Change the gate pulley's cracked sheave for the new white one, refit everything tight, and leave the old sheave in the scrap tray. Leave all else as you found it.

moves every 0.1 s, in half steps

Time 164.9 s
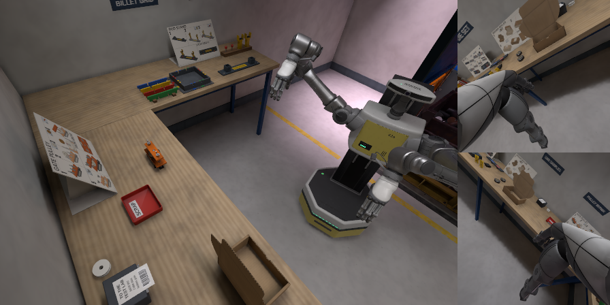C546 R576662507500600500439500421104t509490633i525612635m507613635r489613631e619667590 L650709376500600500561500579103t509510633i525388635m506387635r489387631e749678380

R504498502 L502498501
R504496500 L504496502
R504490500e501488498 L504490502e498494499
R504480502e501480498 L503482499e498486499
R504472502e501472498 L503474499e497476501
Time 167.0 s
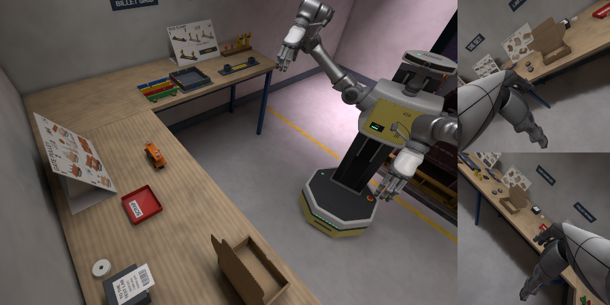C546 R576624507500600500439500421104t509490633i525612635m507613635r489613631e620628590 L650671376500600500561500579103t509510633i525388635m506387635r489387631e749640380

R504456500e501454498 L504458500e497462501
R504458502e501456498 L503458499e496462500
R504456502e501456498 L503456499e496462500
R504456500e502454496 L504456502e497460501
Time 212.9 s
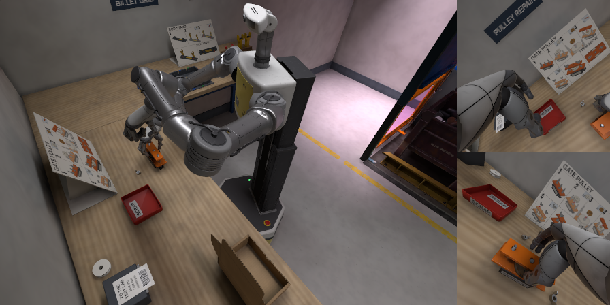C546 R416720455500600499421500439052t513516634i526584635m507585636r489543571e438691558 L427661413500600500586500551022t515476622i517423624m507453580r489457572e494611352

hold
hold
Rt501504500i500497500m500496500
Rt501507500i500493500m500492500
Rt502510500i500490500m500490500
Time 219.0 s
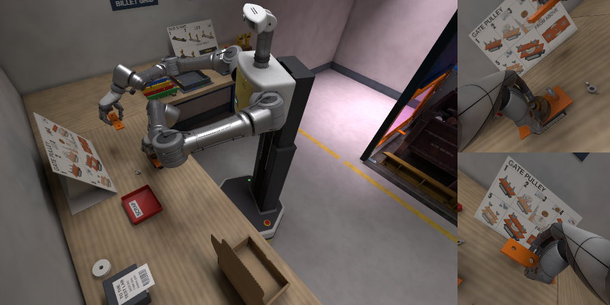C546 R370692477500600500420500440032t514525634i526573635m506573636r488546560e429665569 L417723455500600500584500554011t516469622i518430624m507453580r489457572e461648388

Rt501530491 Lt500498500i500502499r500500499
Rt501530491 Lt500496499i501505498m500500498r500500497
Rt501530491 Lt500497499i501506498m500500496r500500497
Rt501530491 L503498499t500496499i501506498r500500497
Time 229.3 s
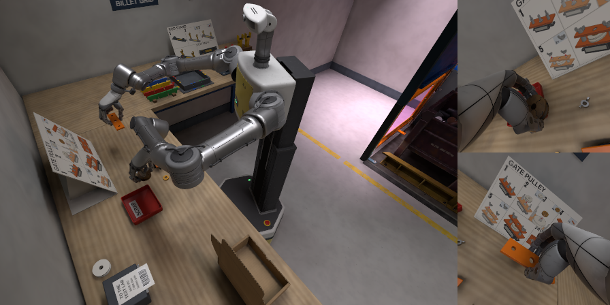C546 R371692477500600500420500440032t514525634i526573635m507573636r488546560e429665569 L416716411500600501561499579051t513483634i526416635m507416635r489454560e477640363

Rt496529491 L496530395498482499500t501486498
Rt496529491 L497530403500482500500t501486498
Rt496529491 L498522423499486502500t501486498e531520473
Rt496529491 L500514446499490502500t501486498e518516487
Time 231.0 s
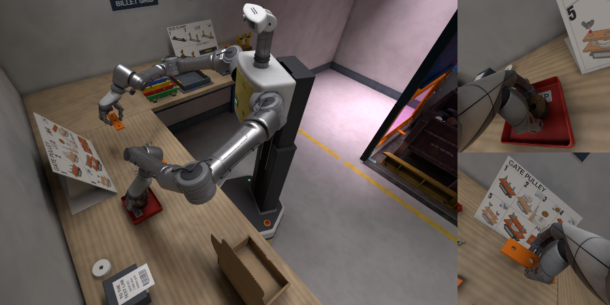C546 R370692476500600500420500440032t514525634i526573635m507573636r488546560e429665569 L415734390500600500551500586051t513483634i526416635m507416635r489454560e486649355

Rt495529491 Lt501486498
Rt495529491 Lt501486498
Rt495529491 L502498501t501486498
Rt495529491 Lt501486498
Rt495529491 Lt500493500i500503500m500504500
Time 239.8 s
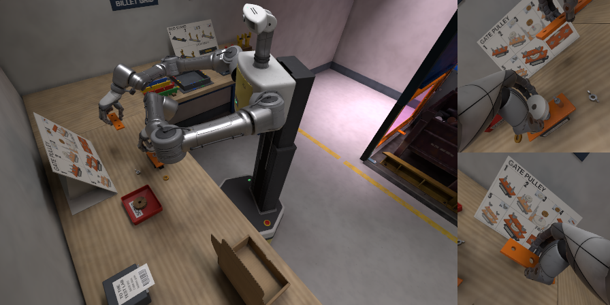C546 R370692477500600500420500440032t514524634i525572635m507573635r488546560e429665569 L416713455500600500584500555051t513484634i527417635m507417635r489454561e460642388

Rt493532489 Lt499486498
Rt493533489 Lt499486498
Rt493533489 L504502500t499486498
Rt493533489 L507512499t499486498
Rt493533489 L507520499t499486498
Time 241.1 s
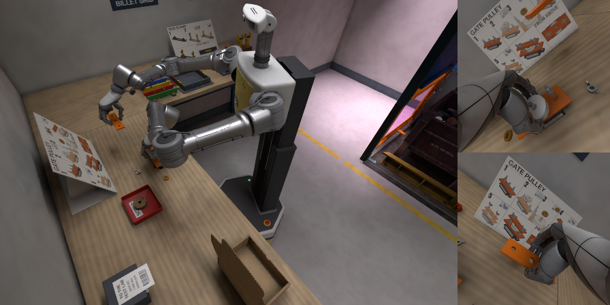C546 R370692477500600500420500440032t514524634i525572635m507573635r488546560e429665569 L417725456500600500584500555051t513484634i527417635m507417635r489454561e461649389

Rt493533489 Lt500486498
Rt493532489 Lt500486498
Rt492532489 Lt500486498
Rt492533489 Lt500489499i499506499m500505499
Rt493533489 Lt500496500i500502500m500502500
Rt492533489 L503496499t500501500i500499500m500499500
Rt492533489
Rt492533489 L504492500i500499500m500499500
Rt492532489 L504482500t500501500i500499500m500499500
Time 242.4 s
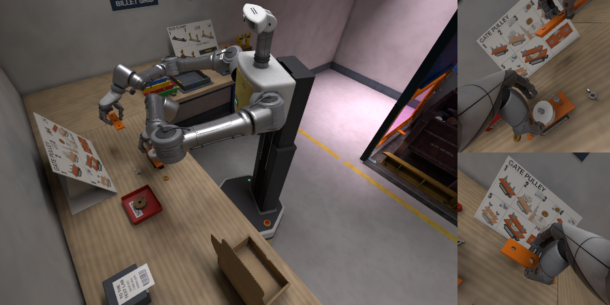C546 R371692477500600499420500440032t514524634i525572635m507573635r488546560e429665569 L417713456499600500584500555063t512489634i526410635m507410636r489455565e460642388

Rt492533489 L503460499r500501506e501486498
Rt492533489 L503476499r500502505
Rt492532489
Rt492532489
Rt492533489
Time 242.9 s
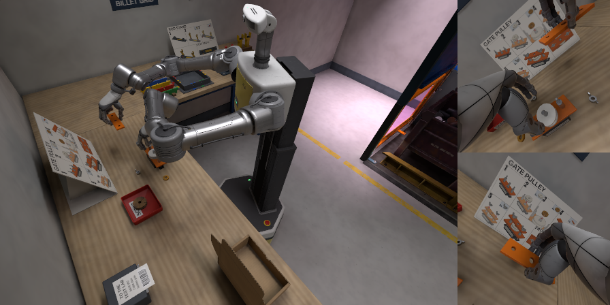C546 R370692477500600500420500440032t514524634i525572635m507573635r488546560e429665569 L417709456500600500584500555064t512490634i526410635m507409636r489457571e460640387

Rt492533489
Rt492533489 Lt500501500i499497500m500504499
Rt492533489 Lt499507501i497490501m499522489
Rt492533489 Lt498515500i494483500m499538469
Rt492533489 Lt497517499i493486499m500535453
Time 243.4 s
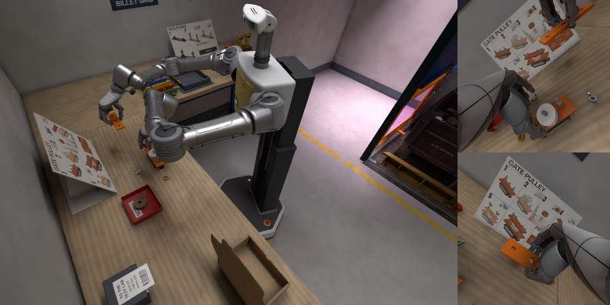C546 R370692477500600500420500440032t514524634i525572635m507573635r488546560e429665569 L417709456500600500584500555066t510501635i521395636m505443612r489457571e460640388

Rt492533489 Lt498513498i494490498
Rt492533489 Lt499506499m501505483
Rt492533489 Lm500501493
Rt492533489 Lm500500495
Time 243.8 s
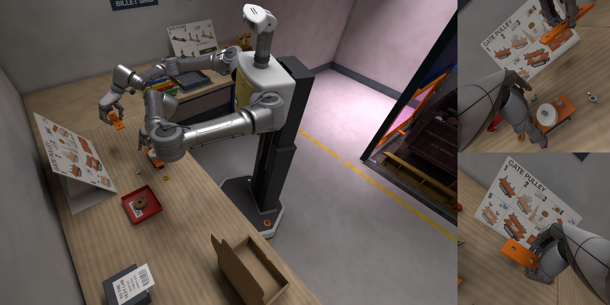C546 R370692477500600500420500440032t514524634i525572635m507573635r488546560e429665569 L417709456500600500584500555073t509510633i517388634m507454583r489457571e460640388

Rt492533489 L504498496t501496501i500501501m500499496
Rt492533489 L514498480t501493501i500505501
Rt492532489 L528498462500498500500t502491501i500507501
Rt492532489 L535498453500496500500t502490500i500509501
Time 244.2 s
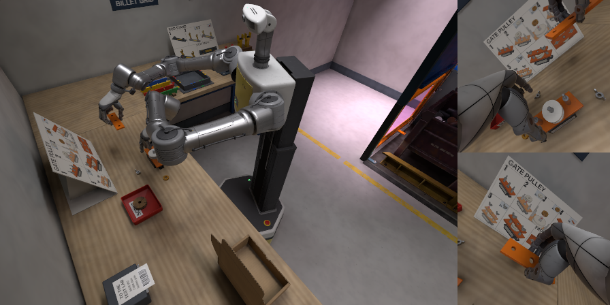C546 R370692477500600499420500440032t514524634i525572635m507573635r488546560e429665569 L420709450500600500583500556061t510501634i517395636m507453580r489457571e462639383

Rt492532489 L536498446500494500500t502490500i500509500
Rt492533489 L536498446t502491497i500510499
Rt492533489 L537498449498496499500t502491494i499510496
Rt492533489 L537498449498496499500t502491491i499510492
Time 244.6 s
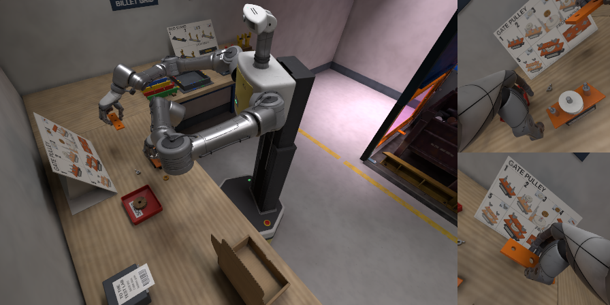C546 R371692477500600499420500440032t514524634i525572635m507573635r488546560e429665569 L428709439499600500581500558040t513488630i516409633m507453580r489457571e469638373

Rt492533489 L535500448498496499500t502491491i500509490
Rt492533489 L533504452498494499500t502490494i501509492
Rt492533489 L530512459t501494499i501501500
Rt492532489 L522524469500498500500t500492501i501509500m500500498r500500499
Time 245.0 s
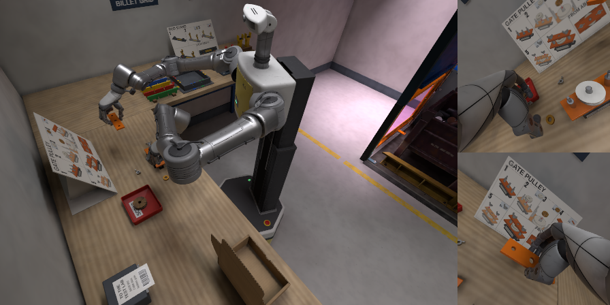C546 R371692477500600500420500440032t514524634i525572635m507573635r488546560e429665569 L434711429499600500579501561026t515477623i517417626m507453580r489457571e475637365

Rt492532489 L514536480t499505501i500502499m500501500r500500501
Rt492533489 L509548491t500503499m500500501r500500501
Rt492533489 L504556497t500502498i500499499
Rt492533489 L502554501t501498499
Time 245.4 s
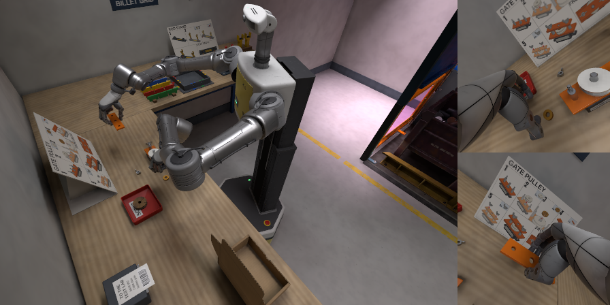C546 R370692477500600500420500440032t514524634i525572635m507573635r488546560e429665569 L435723427500600500579500561026t515479622i517421624m507453580r489457572e477643363

Rt492533489 L503548499t501497500
Rt491533489 L504528500t500491498i501509497m500500498r500500498
Rt491532489 L504508500t500499500i500501500m500501500r500500499
Rt491532489 Lt500501500r500500501
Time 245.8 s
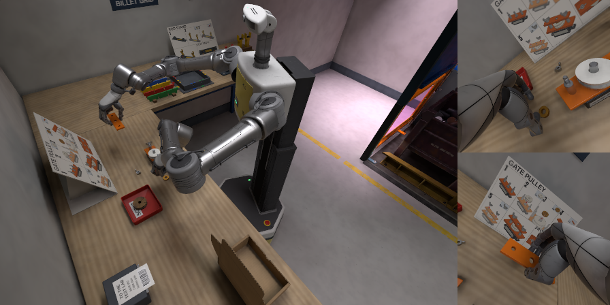C546 R371692477500600500420500440032t514524634i525572635m507573635r488546560e429665569 L435728426500600500579501561019t516475622i517425623m507453580r489457570e477648364

Rt491533489 L502498501m500500501r500500501
Rt491533489
Rt491533489
Rt491533489 L502498501
Rt491533489
Rt491533489
Rt491532489 L502498501
Rt491532489
Rt491533489
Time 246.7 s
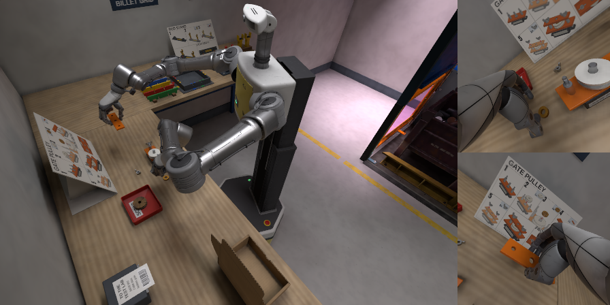C546 R371692477500600500420500440032t514524634i525572635m507573635r488546560e429665569 L435728427500600500579501561022t515476622i517423624m507453580r489457571e477648364

Rt491533489 L502506501
Rt491533489 L504526502501498498500
Rt491533489 L504542502
Rt491533489 L502544501e504540504
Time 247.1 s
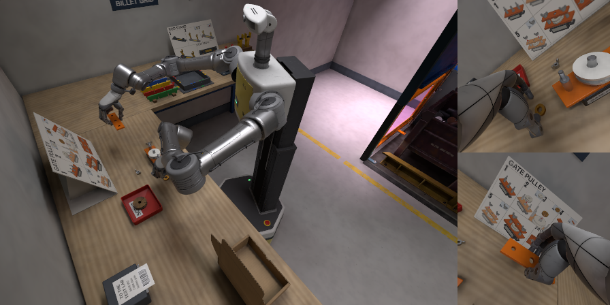C546 R371692477500600500420500440032t514524634i525572635m507573635r488546560e429665569 L435733427501600500579500562022t515476622i517423624m507453580r489457571e476652365

Rt491533489 L503532499e505530503
Rt491532489 L504516500
Rt491532489
Rt491533489
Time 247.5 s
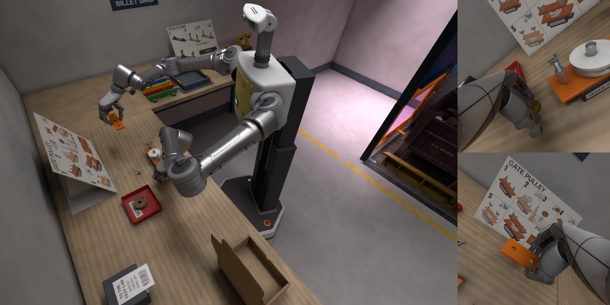C546 R371692477500600500420500440032t514524634i525572635m507573635r488546560e429665569 L435738427501600500579500562022t515476622i517423624m507453580r489457571e477655365

Rt491533489
Rt491533489 Lt500497500i500503500
Rt491533489 Lt501495500i501505500
Rt491533489 Lt501495500i501505500
Rt491533489 Lt501495500i501505500
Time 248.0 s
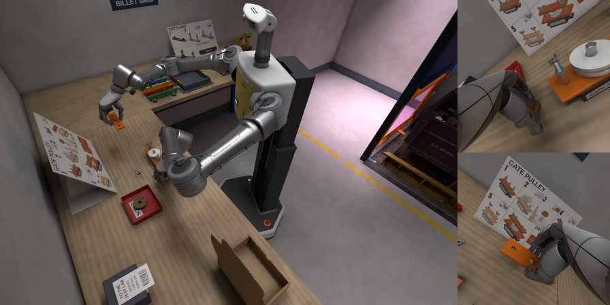C546 R371692477500600500420500440032t514524634i525572635m507573635r488546560e429665569 L435738427500600500579500562015t516472622i518427624m507453580r489457571e477655365

Rt491532489 Lt501496500i500505500
Rt491532489 Lt501496500i500505500
Rt491533489 Lt500496500i500505500
Rt491533489 Lt500498500i500502499
Rt491533489 Lt500496499i501504498m500500497r500500497
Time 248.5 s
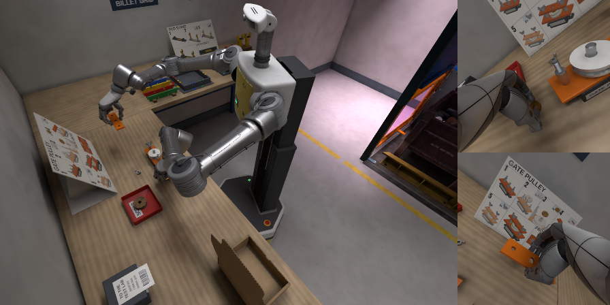C546 R371692477500600500420500440032t514524634i525572635m507573635r488546560e429665569 L435738427500600500579500562010t517468622i518431624m507453580r489457571e477655365

Rt491533489
Rt491533489 L503496499t500494498i501505498m500500496r500500497
Rt491532489 L502488501t500494499m500500497r500500497
Rt491532489 L502472501t500494499i500506498m500500497
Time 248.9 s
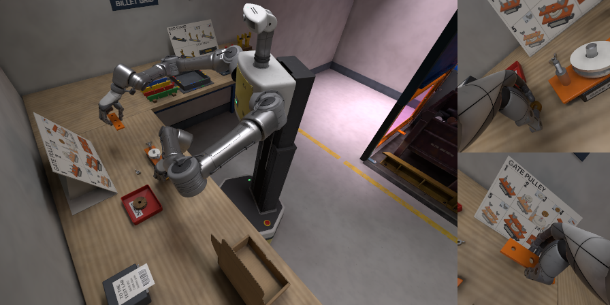C546 R370692477500600500420500440032t514524634i525572635m507573635r488546560e429665569 L435737427501600500579500562009t517468622i518432624m507453576r489457567e477655365

Rt491533489i499485496 L502452501m500500497r500499497
Rt491533489 L502428501t500495498i501505498m500500497r500499497
Rt491533489 L503402499t500496498m500499497
Rt491531489i498486495 L496396509t500495498r500499498
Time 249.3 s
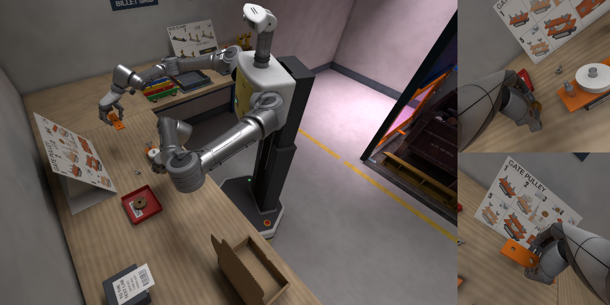C546 R371692477500600500420500440032t514524634i527572635m508573635r488546560e429665569 L435722427500600500579500562009t517468622i518432624m507453572r489456564e477645363

Rt491530490m499486494 L482414531500504500500t500494498i501506498m500499498
Rt491530490i498487496 L464444558500506500500t500493498m500500498r500499498
Rt491532489i497487496 L447474583501508498500t500494498m500500498
Rt492534489i497486496m499485494 L438494597498508499500t500495499i501505498m500500499
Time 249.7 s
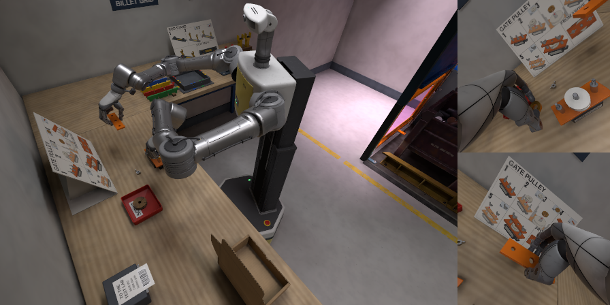C546 R371692476500600500420500440032t514524634i527572635m508573635r488546560e429665569 L427709439501600500581499559009t517468622i518432624m507452569r489454562e469638372

Rt492534489 L437502598500508500500t500494499i501506498
Rt492534488i498485495 L452510579502508501500t500493498i501507497
Rt492534489 L478528540t500493498m500500499r499499499
Rt492533489 L496532512t500492497i501508496
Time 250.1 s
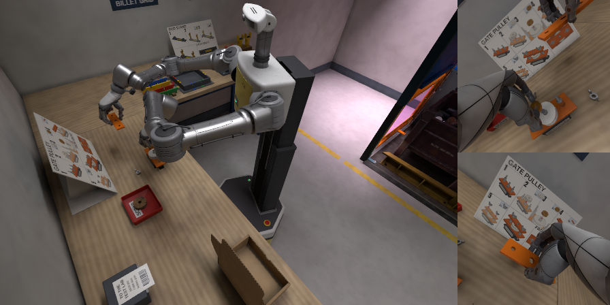C546 R370692477500600499420500440032t514524634i526572635m508573635r488546560e429665569 L417712456502600500584499555009t517468623i518432624m507452569r489454561e460641388

Rt492534489 L503518499t500492497
Rt492534489 Lt500493498i501507497
Rt492534489 Lt500496498i501505498
Rt492533489 Lt500496499i501504499m500500502r501501501
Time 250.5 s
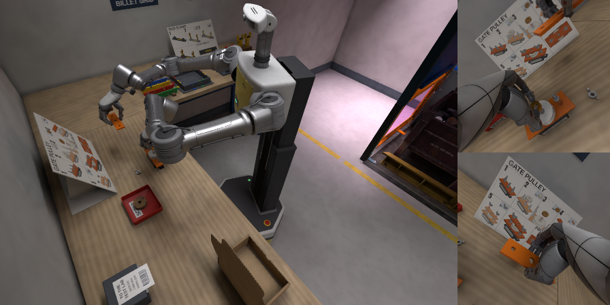C546 R371692477500600500420500440032t514524634i526572635m508572635r488546560e429665569 L417715456501600500584499554010t517468622i518432624m507452568r488453560e460643388

Rt492533489 L503502499t500496499m500500503r501501502
Rt492533489 L503510499t500496499r500501503
Rt492534489 L504516497t500496499m500500502
Rt492534489 L504516497
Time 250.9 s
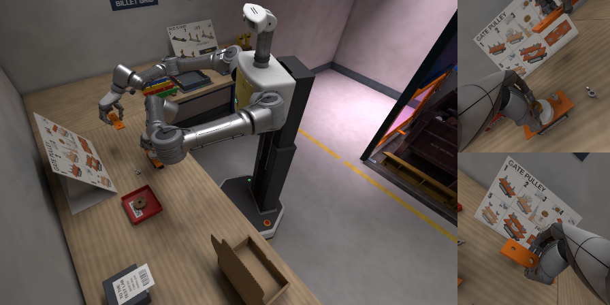C546 R370692477500600500420500440032t514524634i526572635m508572635r488546560e429665569 L417717456501600500584499555009t517468622i518432624m507452571r489455563e460644388

Rt492534489 L503516499e502520501
Rt492534489 L503520499
Rt493534489 L503518499
Rt493533489 Lt500495499i500505498
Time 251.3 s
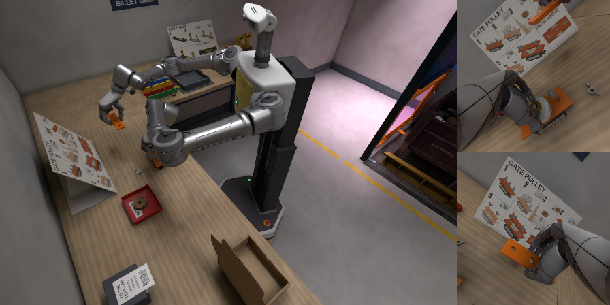C546 R371692477500600500420500440032t514524634i526572635m508572635r488546560e429665569 L417722455501600500584499555010t517468622i518432624m507452572r489455564e461647389

Rt493533489 Lt500495499
Rt493533489 Lt500495498m500500499
Rt493534489 Lt500496498i501504498
Rt493534489 Lt500498499i500502499m500501500
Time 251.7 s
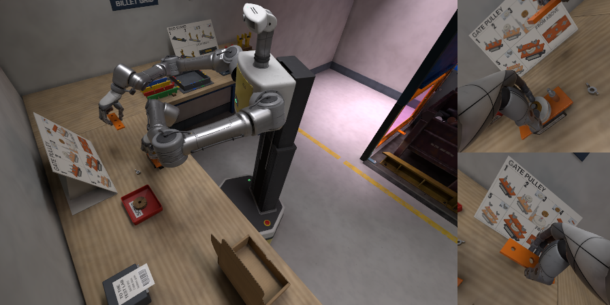C546 R371692477500600500420500440032t514524634i526572635m508572635r488546560e429665569 L417722455501600500584499555010t517468622i518432624m507452571r489455564e461647389

Rt493534489 Lt500500501i500501500m500500501
Rt493534489 L503496499i500499500
Rt493534489 L503494499t500501500
Rt493533489 L504484500t500502500i500498500
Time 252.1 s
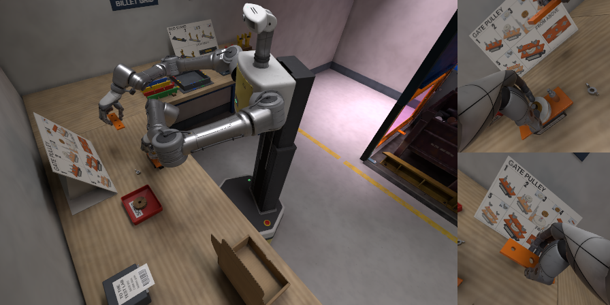C546 R370692477500600500420500440032t514524634i526572635m508573635r488546560e429665569 L417721456501600500584499555010t517468623i518431624m507452572r489455564e461647389

Rt493533489 L504466500t499504500i499495500m500501504r500501503
Rt493533489 L504446497t499507500i499493500m500501506r500501505
Rt493534489 L504430491t499506499i499493499m500500506r500501505
Rt493534489 L508422479m500500504r500501504
